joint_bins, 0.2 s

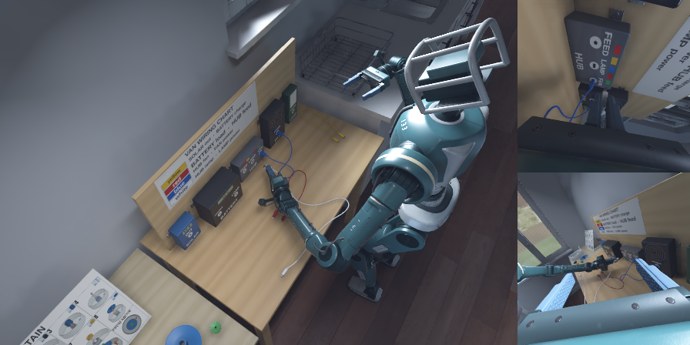R joints 9 17 15 140 -94 83 -12, 365 -128 336, 42 90 -16, 87 -44 -23, 110. L joints 17 56 -47 95 41 14 -79, 541 236 103, 83 -54 -9, 7 -5 100, 9. Torso joints 451. Base. Camera -8 919 1314, 39 -44 -81, -81 -58 -7

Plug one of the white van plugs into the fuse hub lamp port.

128 128 128 128 128 128 128 255 155 115 98 96 113 155 150 0 128 128 128 128
